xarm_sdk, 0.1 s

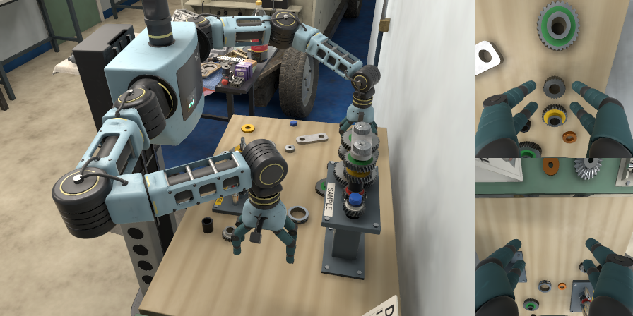R 360 -390 166, 0 0 -100, -100 5 0, 94, tips 19 -56 131, 19 55 131, -19 55 132, -19 -55 131. L 582 211 49, 0 0 -100, 100 -5 0, 52, tips 18 34 131, 19 -34 131, -19 -34 131, -19 34 131. Base. Camera 443 -957 828, -18 78 -60, 98 19 -5
right.set_servo_cartesian([360.0, -390.4, 166.4, 179.9, 0.0, -92.8])
right.set_gripper_position(716)
right.move_thumb(18.6, -55.6, 130.9)
right.move_index(18.6, 54.7, 131.4)
right.move_middle(-18.6, 55.3, 131.6)
right.move_ring(-18.6, -55.0, 131.3)
left.set_servo_cartesian([581.7, 211.0, 48.6, 179.9, 0.1, 87.4])
left.set_gripper_position(395)
left.move_thumb(18.4, 34.1, 130.9)
left.move_index(18.6, -34.0, 131.1)
left.move_middle(-18.6, -33.8, 131.0)
left.move_ring(-18.6, 34.0, 131.1)
base.move(0.0, 0.0, 0.0)

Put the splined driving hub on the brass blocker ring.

right.set_servo_cartesian([360.0, -390.5, 166.3, 179.9, 0.0, -92.8])
right.set_gripper_position(718)
right.move_thumb(18.6, -55.4, 130.9)
right.move_index(18.6, 54.6, 131.4)
right.move_middle(-18.6, 55.2, 131.5)
right.move_ring(-18.6, -55.8, 131.2)
left.set_servo_cartesian([583.1, 211.5, 38.2, 179.8, 0.1, 87.4])
left.set_gripper_position(353)
left.move_thumb(18.4, 29.1, 130.9)
left.move_index(18.6, -29.0, 131.1)
left.move_middle(-18.6, -28.8, 131.0)
left.move_ring(-18.6, 29.0, 131.1)
